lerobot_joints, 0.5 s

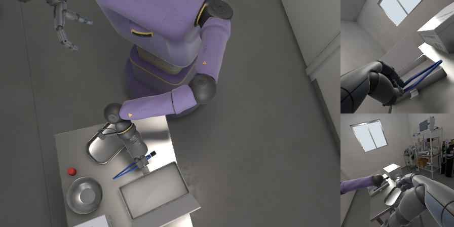R joints 87 38 -32 130 -100 84 -78, 426 -74 298, -10 82 -56, 99 6 -8, 83, tips 17 -11 104, 26 92 107, 7 92 107. L joints 116 24 -112 80 59 -106 117, 653 283 101, 12 29 -95, -37 -87 -32, 0, tips 17 -32 104, 26 -48 105, 7 -48 105. Torso joints 249. Camera 764 458 1302, -25 -14 -96, -52 85 1
{"right_j1.pos": 86.8, "right_j2.pos": 37.8, "right_j3.pos": -31.7, "right_j4.pos": 130.3, "right_j5.pos": -99.9, "right_j6.pos": 84.5, "right_j7.pos": -77.7, "right_grip.pos": 100, "right_thumb_x.pos": 16.7, "right_thumb_y.pos": -10.8, "right_thumb_z.pos": 104.2, "right_index_x.pos": 26.3, "right_index_y.pos": 91.7, "right_index_z.pos": 106.6, "right_middle_x.pos": 7.2, "right_middle_y.pos": 91.7, "right_middle_z.pos": 106.6, "left_j1.pos": 116.5, "left_j2.pos": 23.7, "left_j3.pos": -112.0, "left_j4.pos": 79.6, "left_j5.pos": 58.8, "left_j6.pos": -105.6, "left_j7.pos": 116.8, "left_grip.pos": 0, "left_thumb_x.pos": 17.1, "left_thumb_y.pos": -32.4, "left_thumb_z.pos": 103.6, "left_index_x.pos": 26.3, "left_index_y.pos": -48.3, "left_index_z.pos": 105.2, "left_middle_x.pos": 7.2, "left_middle_y.pos": -48.4, "left_middle_z.pos": 105.2, "t1.pos": 248.6}

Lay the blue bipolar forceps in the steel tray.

{"right_j1.pos": 86.6, "right_j2.pos": 37.9, "right_j3.pos": -31.7, "right_j4.pos": 130.5, "right_j5.pos": -100.0, "right_j6.pos": 84.4, "right_j7.pos": -77.7, "right_grip.pos": 100, "right_thumb_x.pos": 16.7, "right_thumb_y.pos": -10.8, "right_thumb_z.pos": 104.2, "right_index_x.pos": 26.3, "right_index_y.pos": 91.7, "right_index_z.pos": 106.6, "right_middle_x.pos": 7.2, "right_middle_y.pos": 91.7, "right_middle_z.pos": 106.6, "left_j1.pos": 115.6, "left_j2.pos": 5.7, "left_j3.pos": -114.3, "left_j4.pos": 67.3, "left_j5.pos": 76.6, "left_j6.pos": -112.4, "left_j7.pos": 132.1, "left_grip.pos": 0, "left_thumb_x.pos": 19.1, "left_thumb_y.pos": -47.4, "left_thumb_z.pos": 97.4, "left_index_x.pos": 26.3, "left_index_y.pos": -36.9, "left_index_z.pos": 99.3, "left_middle_x.pos": 7.2, "left_middle_y.pos": -43.9, "left_middle_z.pos": 103.3, "t1.pos": 249.4}
